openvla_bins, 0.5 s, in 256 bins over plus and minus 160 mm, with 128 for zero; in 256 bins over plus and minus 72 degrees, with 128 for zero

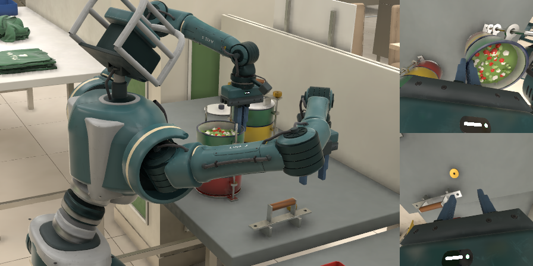R 289 113 1583, -1 93 36, 87 -17 46, 50. L 112 -16 1720, -3 94 34, -88 13 -45, 5. Base. Camera 1584, 3 -94 -35

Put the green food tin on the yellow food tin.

128 128 128 128 128 128 117 128 134 130 128 128 128 1 128 128 128
